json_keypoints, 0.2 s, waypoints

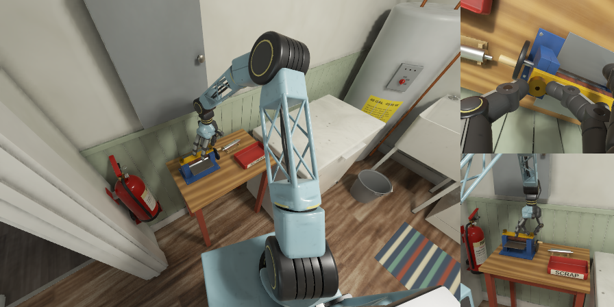R 759 102 163, 0 0 -100, -61 79 0, 22, tips 0 -23 175, 30 94 177, 0 22 178, -30 98 176. Camera 16 183 917, 64 -18 -75, -27 -96 0
{"arm": {"points": [758.9, 102.2, 282.6, 772.1, 85.3, 162.7, 746.6, 118.3, 162.5], "thumb": [0.0, -23.4, 175.2], "index": [30.3, 94.1, 176.5], "middle": [0.0, 21.6, 177.5], "ring": [-30.3, 97.5, 175.6]}}

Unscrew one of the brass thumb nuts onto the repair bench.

{"arm": {"points": [757.6, 97.3, 282.4, 770.0, 90.6, 162.5, 746.2, 103.6, 162.4], "thumb": [0.0, -14.3, 171.8], "index": [30.3, 94.0, 176.6], "middle": [0.0, 4.3, 170.9], "ring": [-30.3, 97.3, 175.7]}}
